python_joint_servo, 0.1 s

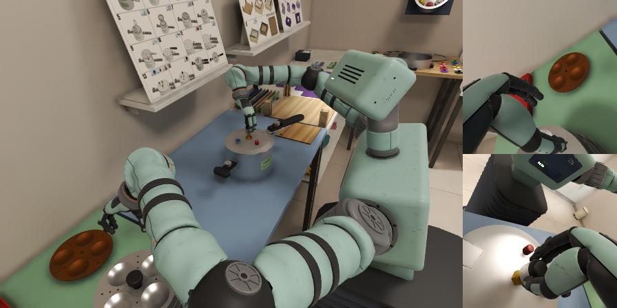R joints 108 62 -83 72 -82 124 38, 525 -200 188, 0 0 -100, -73 69 1, 19, tips 12 23 104, 20 54 105, 5 56 105. L joints 135 97 -112 110 -125 83 -139, 542 384 217, 0 0 -100, -91 -41 0, 59, tips 12 -4 104, 18 -75 105, 3 -76 105. Torso joints 165. Base. Camera 113 611 685, 44 -70 -56, -87 -49 -5
right.servo_j([1.883, 1.079, -1.441, 1.261, -1.432, 2.167, 0.661])
right.gripper.move(0.019)
right.move_thumb(0.012, 0.023, 0.104)
right.move_index(0.020, 0.054, 0.105)
right.move_middle(0.005, 0.056, 0.105)
left.servo_j([2.359, 1.686, -1.959, 1.914, -2.174, 1.447, -2.418])
left.gripper.move(0.059)
left.move_thumb(0.012, -0.004, 0.104)
left.move_index(0.018, -0.075, 0.105)
left.move_middle(0.003, -0.076, 0.105)
torso.move(0.165)
base.move(0.000, 0.000, 0.000)

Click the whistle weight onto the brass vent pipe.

right.servo_j([1.877, 1.077, -1.441, 1.259, -1.433, 2.161, 0.659])
right.gripper.move(0.005)
right.move_thumb(0.014, 0.045, 0.096)
right.move_index(0.018, 0.043, 0.102)
right.move_middle(0.005, 0.044, 0.100)
left.move_thumb(0.012, -0.003, 0.104)
left.move_index(0.018, -0.076, 0.105)
